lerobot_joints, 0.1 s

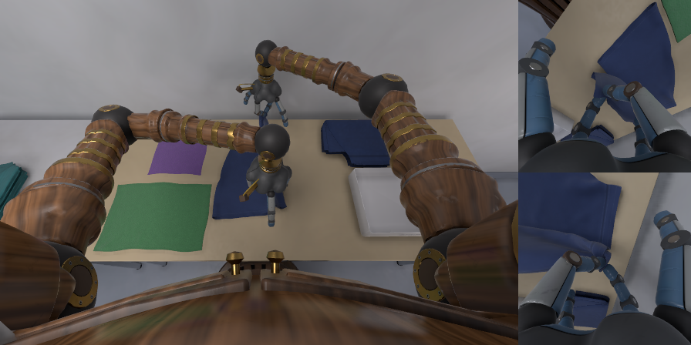R joints 17 73 -91 64 76 -82 87, 805 -52 970, -1 0 -100, 78 -63 -1, 0, tips 0 -11 173, 115 0 177, 1 9 172, -116 0 177. L joints 23 67 -99 131 66 -99 21, 385 -41 1036, 1 0 -100, -5 100 0, 0, tips 0 8 176, 115 0 177, 0 -10 176, -116 0 177. Torso joints 480. Base. Camera 103 -2 1705, 46 -1 -89, -3 -100 0
{"right_j1.pos": 17.1, "right_j2.pos": 73.2, "right_j3.pos": -91.3, "right_j4.pos": 63.9, "right_j5.pos": 75.6, "right_j6.pos": -82.1, "right_j7.pos": 86.7, "right_grip.pos": 0, "right_thumb_x.pos": 0.0, "right_thumb_y.pos": -10.7, "right_thumb_z.pos": 173.5, "right_index_x.pos": 115.4, "right_index_y.pos": 0.4, "right_index_z.pos": 176.9, "right_middle_x.pos": 1.2, "right_middle_y.pos": 8.6, "right_middle_z.pos": 171.8, "right_ring_x.pos": -115.7, "right_ring_y.pos": 0.0, "right_ring_z.pos": 176.9, "left_j1.pos": 22.7, "left_j2.pos": 66.9, "left_j3.pos": -99.4, "left_j4.pos": 131.3, "left_j5.pos": 65.8, "left_j6.pos": -98.6, "left_j7.pos": 21.5, "left_grip.pos": 0, "left_thumb_x.pos": 0.0, "left_thumb_y.pos": 8.5, "left_thumb_z.pos": 176.0, "left_index_x.pos": 115.3, "left_index_y.pos": -0.3, "left_index_z.pos": 177.0, "left_middle_x.pos": -0.5, "left_middle_y.pos": -9.7, "left_middle_z.pos": 175.6, "left_ring_x.pos": -115.7, "left_ring_y.pos": 0.0, "left_ring_z.pos": 177.3, "t1.pos": 480.1, "forward.pos": 0.0, "left.pos": 0.0, "turn_left.pos": 0.0}

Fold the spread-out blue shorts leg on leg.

{"right_j1.pos": 15.8, "right_j2.pos": 73.0, "right_j3.pos": -91.2, "right_j4.pos": 63.1, "right_j5.pos": 75.2, "right_j6.pos": -81.6, "right_j7.pos": 88.8, "right_grip.pos": 0, "right_thumb_x.pos": 0.0, "right_thumb_y.pos": 7.2, "right_thumb_z.pos": 160.5, "right_index_x.pos": 115.7, "right_index_y.pos": 0.3, "right_index_z.pos": 176.9, "right_middle_x.pos": 0.3, "right_middle_y.pos": -16.6, "right_middle_z.pos": 152.0, "right_ring_x.pos": -115.8, "right_ring_y.pos": 0.0, "right_ring_z.pos": 176.9, "left_j1.pos": 25.5, "left_j2.pos": 67.6, "left_j3.pos": -100.9, "left_j4.pos": 132.5, "left_j5.pos": 66.1, "left_j6.pos": -97.3, "left_j7.pos": 21.3, "left_grip.pos": 0, "left_thumb_x.pos": 0.0, "left_thumb_y.pos": -15.0, "left_thumb_z.pos": 158.3, "left_index_x.pos": 115.3, "left_index_y.pos": -0.3, "left_index_z.pos": 177.0, "left_middle_x.pos": 0.4, "left_middle_y.pos": 23.3, "left_middle_z.pos": 148.7, "left_ring_x.pos": -115.6, "left_ring_y.pos": 0.0, "left_ring_z.pos": 177.3, "t1.pos": 479.9, "forward.pos": 0.1, "left.pos": 0.0, "turn_left.pos": 0.0}
